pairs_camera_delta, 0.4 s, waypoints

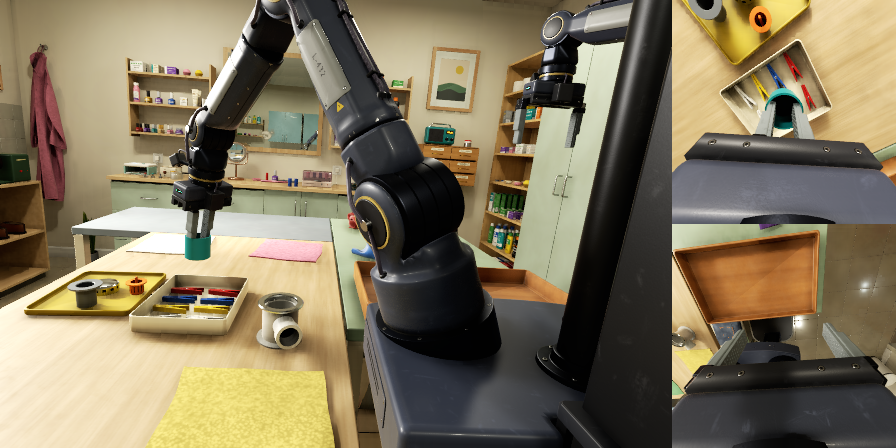R 465 -187 787, -7 98 21, 100 6 4, 110. L -294 27 751, -24 92 31, 55 -14 82, 23. Base. Camera 1184, 7 -97 -21

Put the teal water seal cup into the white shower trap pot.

R: position x=+0 y=+0 z=+0 rotation rx=+0.1 ry=+0.0 rz=+0.1 | L: position x=+87 y=+16 z=-45 rotation rx=-0.2 ry=+0.0 rz=-0.4 grip=+2 | base forward=+0 left=+0 turn_left=+0.0
